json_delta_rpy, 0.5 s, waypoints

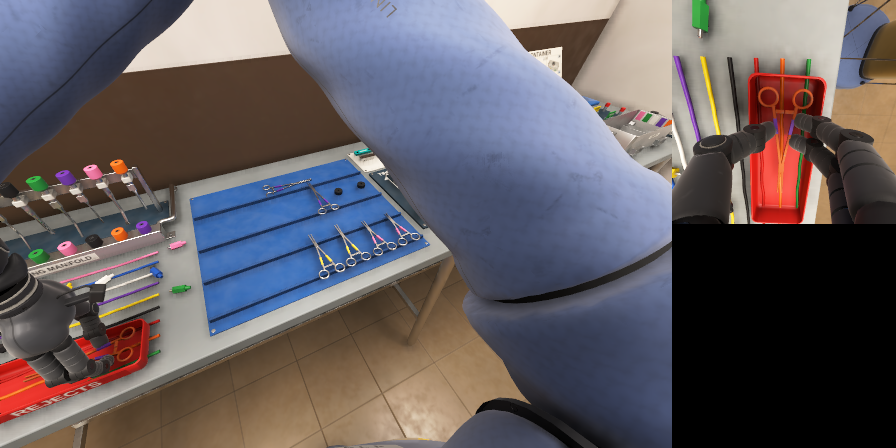R 420 353 36, 0 2 -100, -99 -16 0, 19, tips 0 -22 176, 15 21 178, -15 17 177. Base. Head -14 44. Camera 135 -20 538, 69 -17 -70, -24 -97 0

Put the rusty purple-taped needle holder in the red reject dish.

{"arm": {"position": {"x": 0.7, "y": -0.2, "z": -8.2}, "grip": 0.02, "thumb": {"thumb_x": 0.0, "thumb_y": 8.4, "thumb_z": -2.6}, "index": {"index_x": 0.0, "index_y": -7.0, "index_z": -2.1}, "middle": {"middle_x": 0.0, "middle_y": -5.5, "middle_z": -2.0}}, "base": {"forward": 0.0, "left": 0.1, "turn_left": 0.0}, "head": {"pan": 0.1, "tilt": 0.0}}
